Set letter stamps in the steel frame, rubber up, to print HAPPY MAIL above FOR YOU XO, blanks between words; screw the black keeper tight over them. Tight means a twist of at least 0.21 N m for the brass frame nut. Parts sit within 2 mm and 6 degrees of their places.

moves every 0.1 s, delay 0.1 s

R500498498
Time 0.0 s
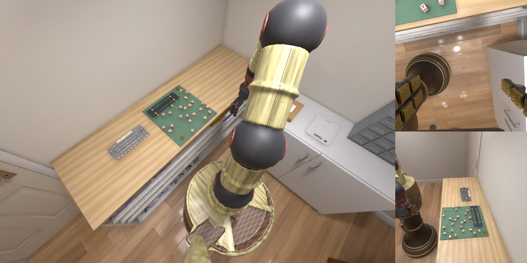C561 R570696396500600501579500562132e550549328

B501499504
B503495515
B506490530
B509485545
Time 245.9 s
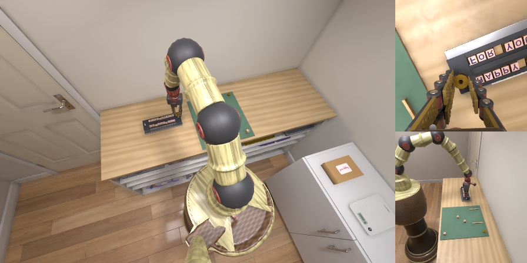C561 R471738415500600500400500505025e498585356

R500504499
R500504499
R501505498
R501504498
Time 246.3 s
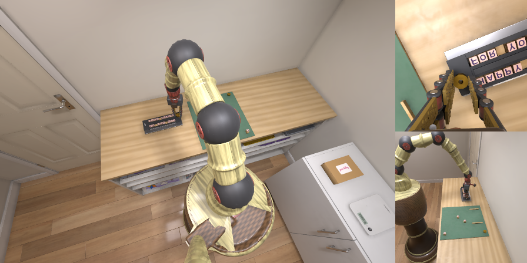C561 R471740415500600500400500505025e497587356

R501502499
R501498499
hold
hold
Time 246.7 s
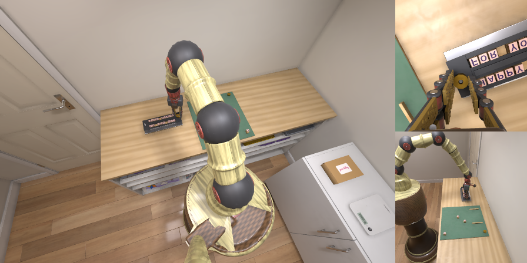C561 R471741415500600500400500505025e497588357

hold
hold
hold
R501498499500523500500
R501498499500546500500
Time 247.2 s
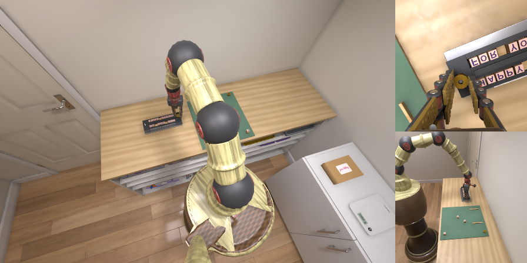C561 R471741415500600500400500506025e497587357

R501498499500559500500
R501498499500560499500
R501498499500560499500
R500498499501560499500
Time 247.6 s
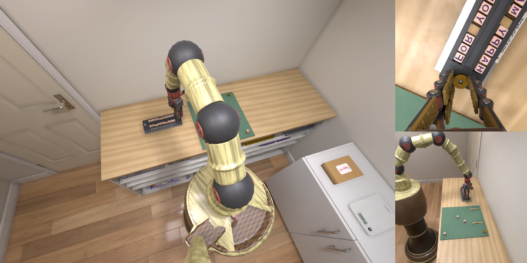C561 R471741415500600500435500576025e497588357

R500498499501560500500
R500498499500560500500
R500498499500560500500
R500498499500560500500
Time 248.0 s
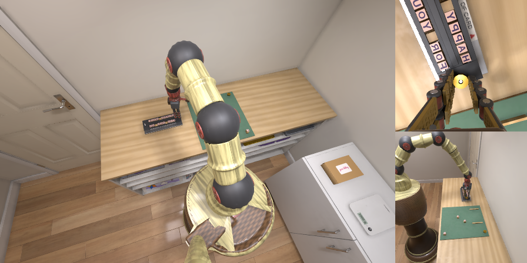C561 R471741415500600500512500599025e497588357

R500498499501560500500
R500498499501560500500
R500498499501560500500
R500498500501560500500
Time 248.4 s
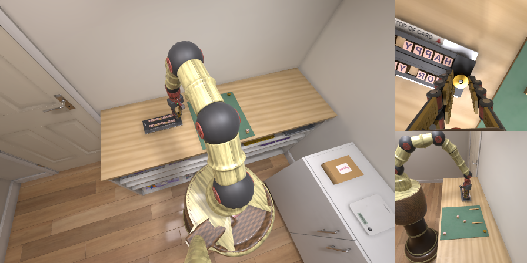C561 R471741415500600500581500558025e497588357

R500498500501560500500
R500498500501560500500
R500498500501560499500
R500498500501560499500
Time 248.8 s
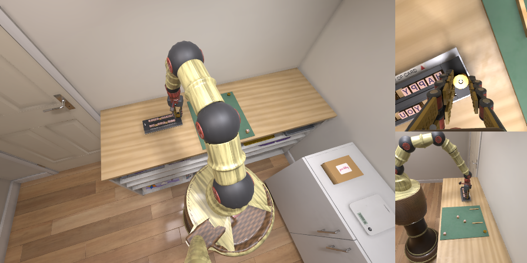C561 R471741415500600500598500479025e497588357

R500498500501560500500
R500498500501560500500
R501498500501560500500
R501498500501561500500
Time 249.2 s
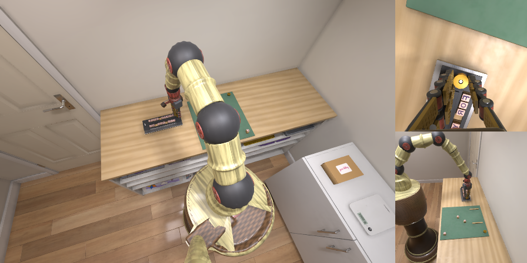C561 R471741415500600499550499414025e497588357

R501498500501561500500
R501498500501560499500
R501498500501560499500
R501498500501556500510
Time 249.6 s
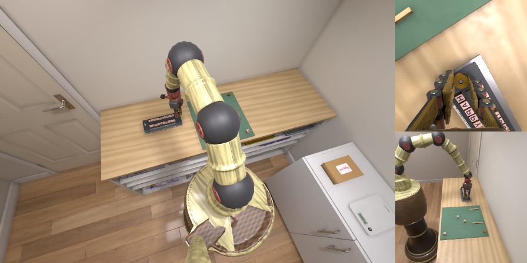C561 R471741415500600500470500405025e497588357

R501498499501537500509
R501498499501516500500
hold
hold
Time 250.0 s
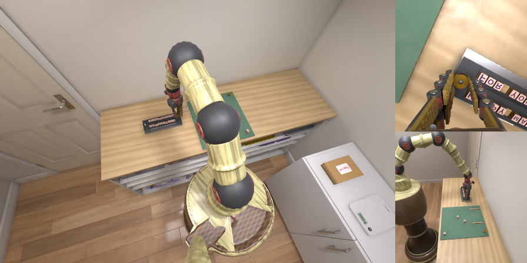C561 R471741415500600500432500427027e497588356

hold
R500499499500496500500
R500499499500477500500
R500499499500455500500
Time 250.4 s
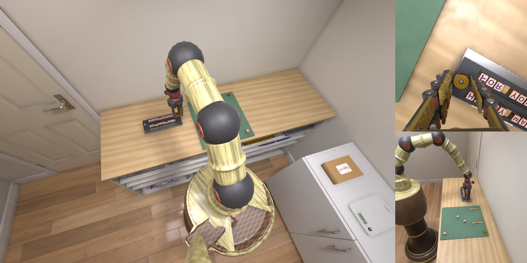C561 R471741415500600500435500424035e497588356

R501498498499442500500
R501498498499440500500
R501498499500440500500
R501499499500440500500
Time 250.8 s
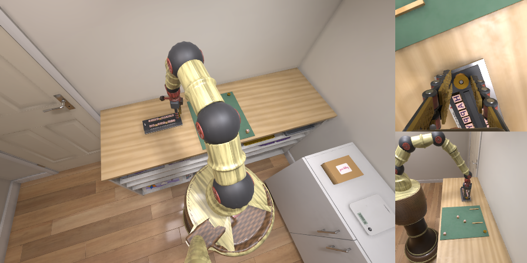C561 R471741415500600500507500400035e497588356

R501498499500440500500
R500498498499440501500
R500498499499440501500
R501499499500440500500
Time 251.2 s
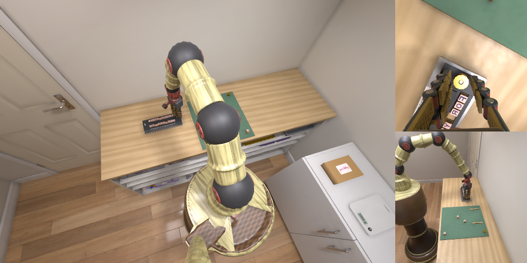C561 R471741415500600500579500438035e497588356

R501499499500440500500
R501499499500440500500
R501498500500440501500
R501498499500440501500
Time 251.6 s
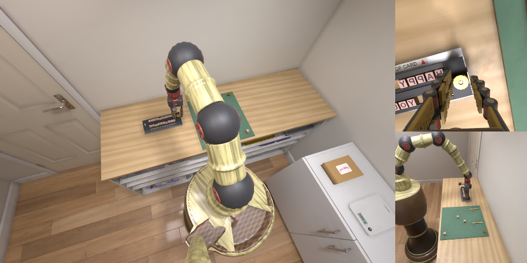C561 R471742415500600500599500516035e497588356

R500498499500440500500
R500498499500440500500
R500499499500440500500
R500499499500440500500
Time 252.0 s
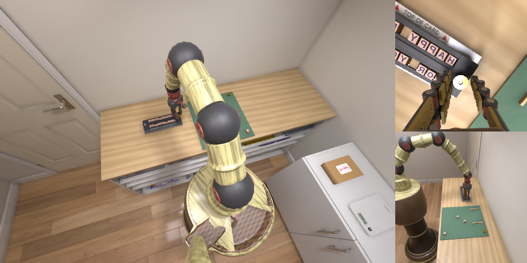C561 R471741415500600500554500584035e497588356

R500499499500440500500
R500498500500440500500
R500498499500440500500
R500498499500440500500
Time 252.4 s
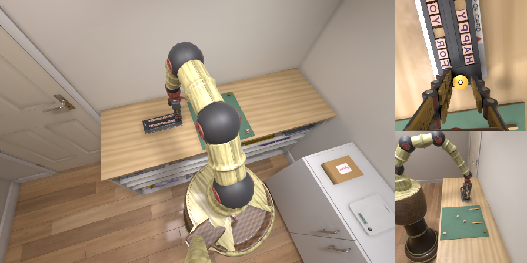C561 R471742415500600500474500597035e497588356

R500498499499440500500
R500498499499440500500
R500499499500440501500
R500499499500444501500
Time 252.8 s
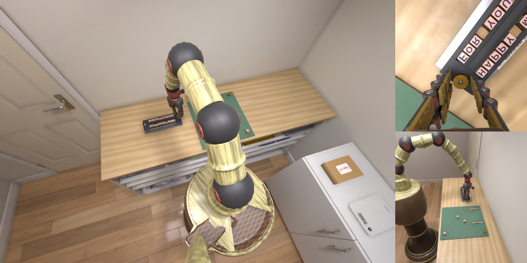C561 R471742415500600500411501546035e497589357

R501498499500463500500
hold
hold
hold
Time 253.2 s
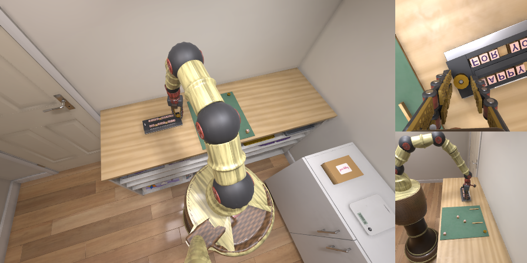C561 R471742415500600500400500505035e497589356

R500499499500500500489
hold
hold
hold
hold
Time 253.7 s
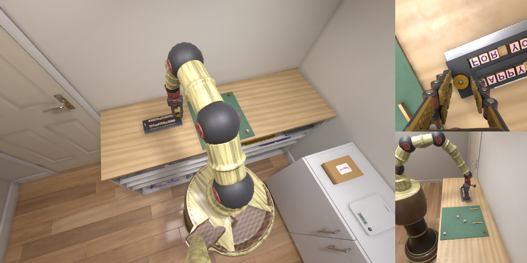C561 R471742415500600500400500505034e497589357

hold
hold
hold
R500498498500512500497
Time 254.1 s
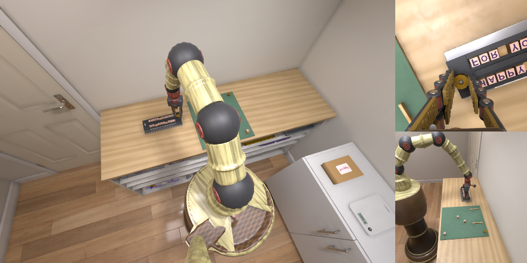C561 R471742415500600500400500505026e497589357

R500498498501535500500
R500498498501553500500
R500498498501559500500
R500498498500560500500
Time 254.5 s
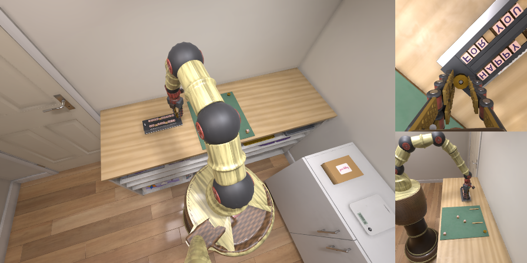C561 R471742415500600500415500552025e497589356

R500498498500560500500
R500498498500561500500
R499498499500561500500
R499498499500561500500
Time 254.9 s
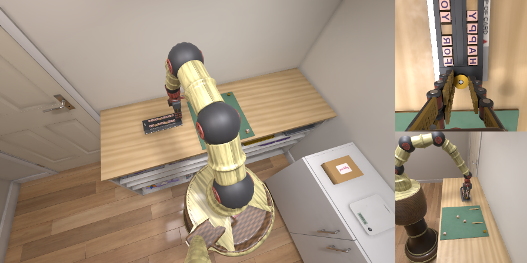C561 R471742415500600500481500598025e497589356

R499498499501560500500
R499498499501560500500
R499498499501560500500
R499498500500560500500
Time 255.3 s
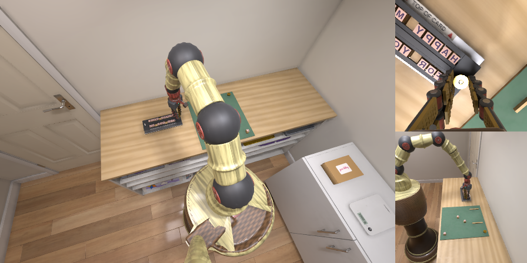C561 R471742415500600500560500580025e497589356

R500498500501560500500
R500498500501560500500
R500498500501560500500
R500498500501560500500
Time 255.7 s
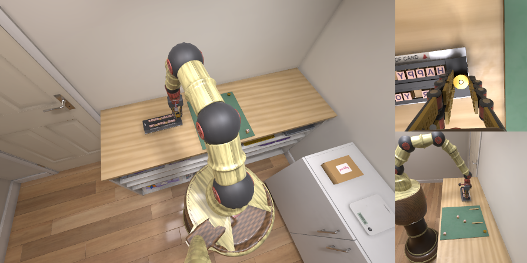C561 R471742415500600500600500510025e497589357

R500498500501560500500
R500498500501561500500
R501498500501561500500
R501498500501560499500
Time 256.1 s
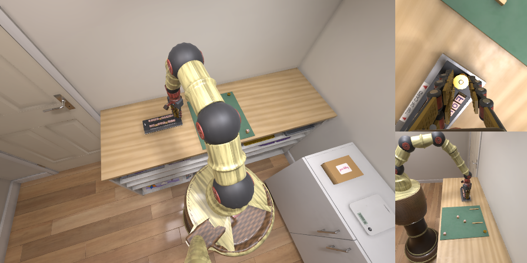C561 R471742415500600500574500433025e497589356

R501498500501560499500
R501498499501560500500
R501498499501560500500
R501498499500560500500
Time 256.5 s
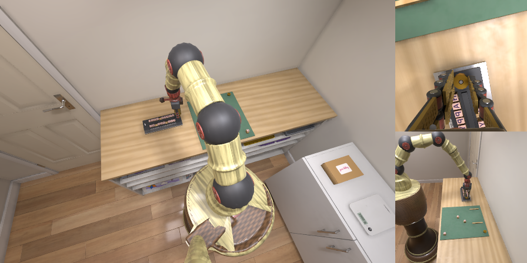C561 R471742415500600500500500400026e498589356

R501498499500560500500
R501498498500548499509
R501498498500526499500
hold
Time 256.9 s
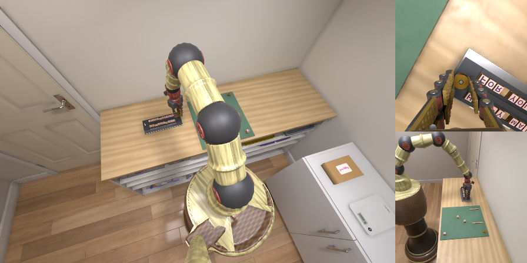C561 R471742415500600500434500425025e498589356

hold
hold
Re497501505
hold
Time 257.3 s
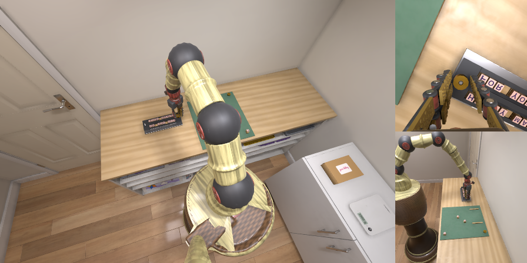C561 R471742415500600500432500427035e497589356

hold
R500499500500487500500
R501498499500465500500
R501498499500448501500
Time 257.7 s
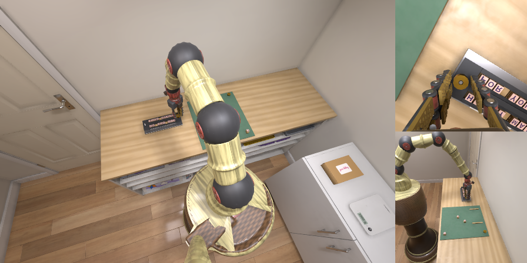C561 R471742415500600500441500419035e497589357

R501498499500441501500
R501498499500440500500
R500498499500440500500
R500498499500440500500
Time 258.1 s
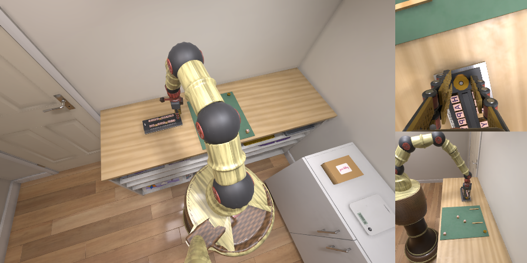C561 R471742415500600500517500401035e497589357

R500498499499440501500
R501498499499440500500
R501498499500440500500
R500498499500440500500
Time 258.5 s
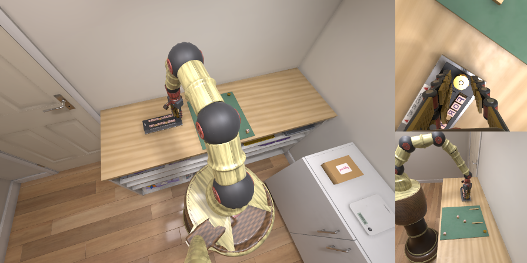C561 R471742415501600500584499446035e497589357

R500498499500440501500
R500498499499440501500
R501498499500440500500
R501498499500440500500
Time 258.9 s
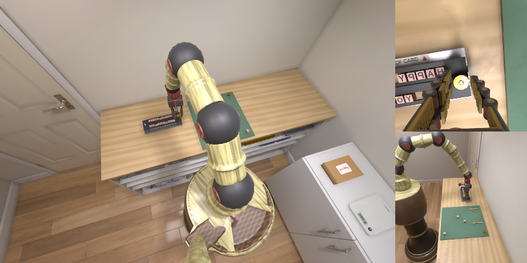C561 R471742415500600500596500526035e497589357

R500498499500440500500
R500499499500440500500
R500498499500440500500
R501498499499440500500
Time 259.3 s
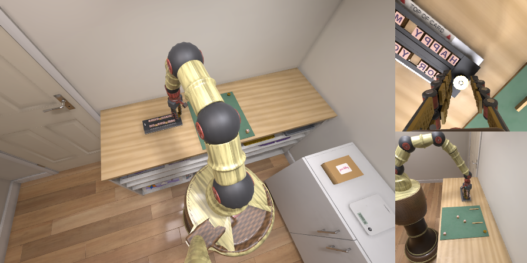C561 R471742415500600500545499589035e497589356

R500498499499440500500
R500498499500440501500
R500498499500440501500
R501498499500440501500
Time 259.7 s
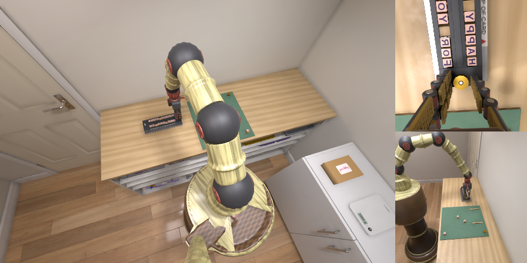C561 R471742415500600500465500594035e497589356

R500498499500440500500
R500499499500440500500
R500498499500440500500
R500498498500452500500
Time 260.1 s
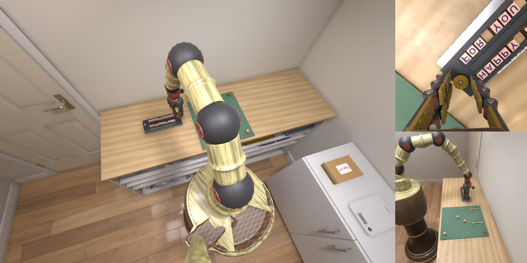C561 R471742415500600500407500537035e497589356

R500498499500474500500
hold
hold
R501498499
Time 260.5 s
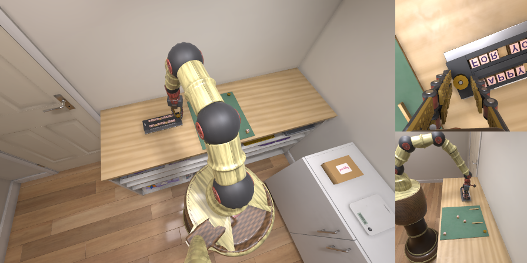C561 R471742415500600500400500504035e497589356

hold
hold
R500498499500500501488
hold
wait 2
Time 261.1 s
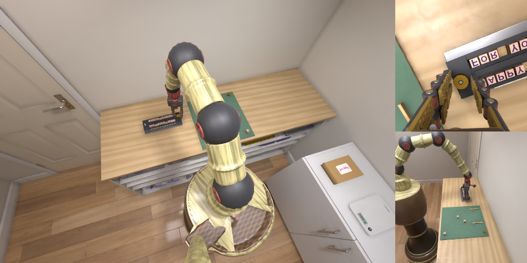C561 R471742415500600500400500504035e497589356

hold
hold
hold
hold
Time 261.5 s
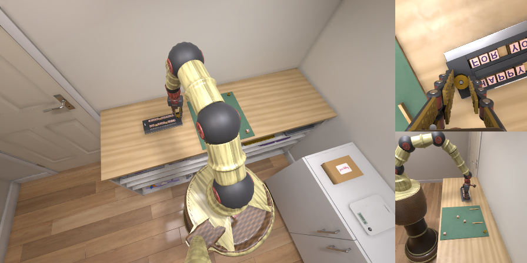C561 R471742415500600500400500504026e497589356

R500498499500513500500
R500498499500535499500
R500498499500552499500
R500498499501559499500
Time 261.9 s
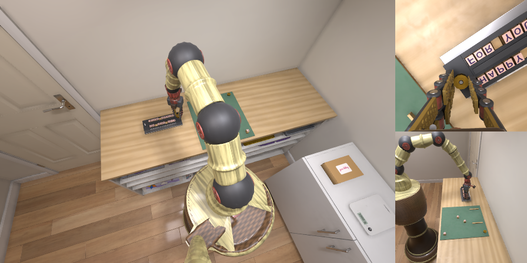C561 R471742415500600500406500534026e497589356

R500498499501560500500
R500498499501560500500
R500498499500560500500
R500498499500560500500
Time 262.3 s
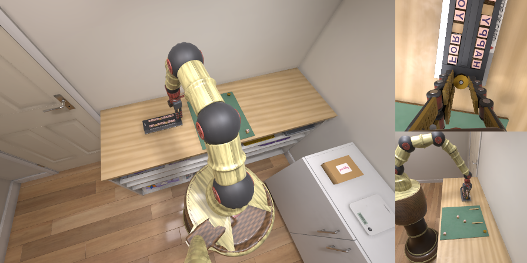C561 R471742415500600500461500592026e497589356

R501498499501560500500
R501498499501560500500
R501498499501561500500
R501498499500561500500
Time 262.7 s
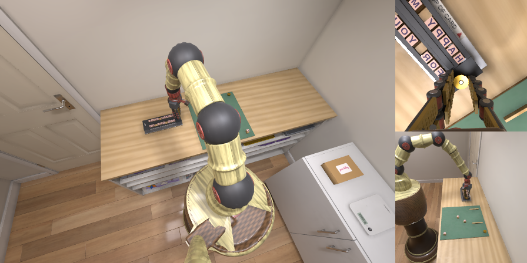C561 R471742415500600500542500591026e497589356

R501498499500560500500
R501498499501560499500
R501498499501560499500
R501498499501560499500
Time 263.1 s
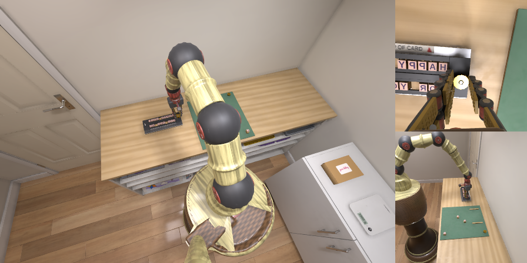C561 R471742415500600500596500530026e498589356

R501498499500560500500
R501498499500560500500
R501498499500560500500
R501498499501560499500
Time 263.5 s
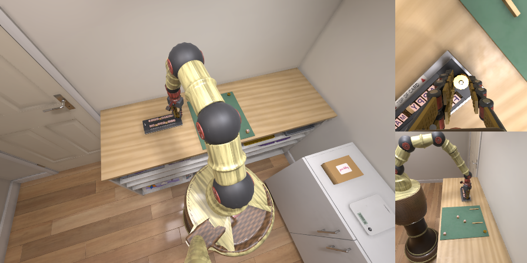C561 R471742415500600500586500449026e498589356

R501498499501560499500
R501498499501560499500
R501498499500560500500
R501498499500560500500
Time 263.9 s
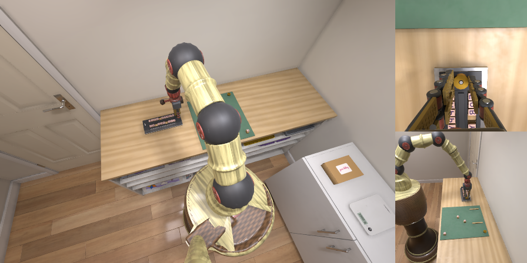C561 R471742415500600500521500402026e498589356

R501498499501560500500
R501498499501560499500
R501498499500548499510
R501498499500526499508
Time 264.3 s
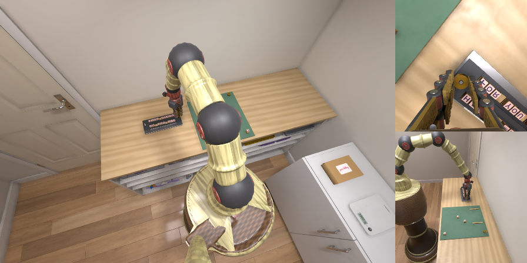C561 R471742415500600500442500418026e498589356

hold
hold
hold
hold
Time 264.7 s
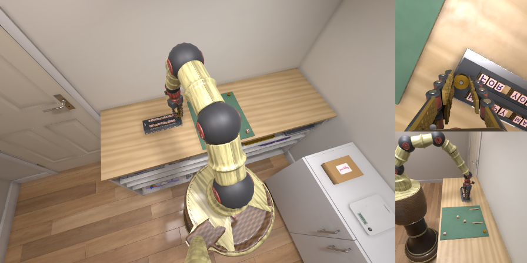C561 R472742415500600500432500427030e498589356

hold
hold
R500499498500488500500
R500499498500465501500
R500498498500447501500
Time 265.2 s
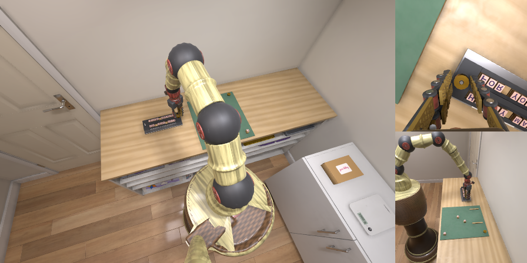C561 R471742415500600500436500423034e497589356

R501497499500441500500
R501498499500440500500
R500499499499440500500
R500499500499440500500
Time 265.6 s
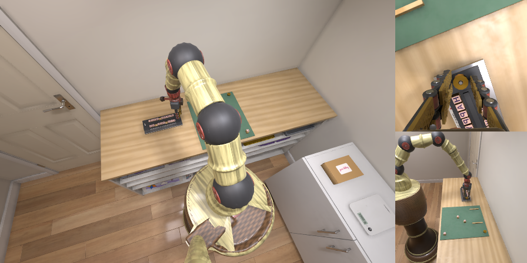C561 R471742415500600500507500400034e497589356

R500498500500440500500
R501498499500440501500
R501498498500440501500
R501498499499440500500
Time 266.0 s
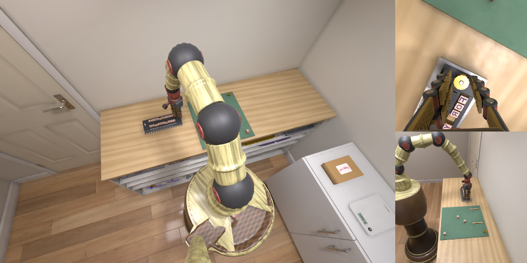C561 R471742415500600500579500438034e498589356

R500498499500440500500
R500498500500440500500
R501498499500440500500
R501498499500440500500
